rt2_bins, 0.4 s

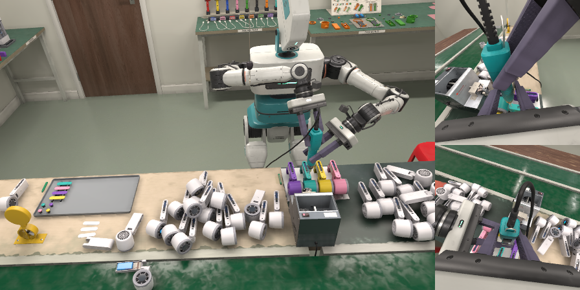R 556 29 983, 58 16 -80, 25 -97 -2, 45. L 555 19 915, 22 -81 -54, -97 -26 0, 38. Base. Camera 1540 -282 1752, -79 -3 -61, 0 100 -6

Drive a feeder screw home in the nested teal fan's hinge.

0 128 128 126 128 128 128 186 128 128 126 128 128 128 198 128 128 128
